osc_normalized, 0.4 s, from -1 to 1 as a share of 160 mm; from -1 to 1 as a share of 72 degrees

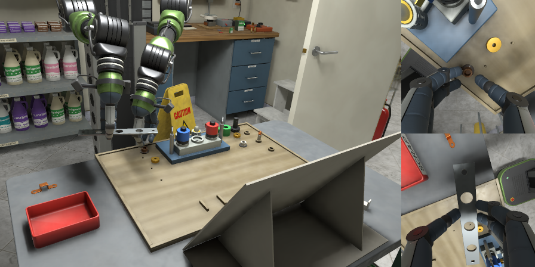R 613 -266 138, -7 -6 -100, -96 27 6, 22, tips 0 -20 144, 12 20 146, -12 19 147. L 547 -143 51, 0 0 -100, 64 -77 0, 20, tips 0 19 145, 12 -18 147, -12 -18 147. Base. Camera 1354 -480 523, -74 49 -45, 52 85 7

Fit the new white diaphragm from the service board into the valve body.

[0.000, 0.000, 0.000, 0.000, 0.000, 0.000, 0.89, 0.000, 0.000, 0.000, 0.000, 0.000, 0.000, 0.000, 0.000, 0.000, 0.105, 0.319, 0.375, -0.001, -0.001, 0.059, 0.67, 0.000, 0.000, 0.000, 0.000, 0.000, 0.000, 0.000, 0.000, 0.000, 0.000, 0.000, 0.000]
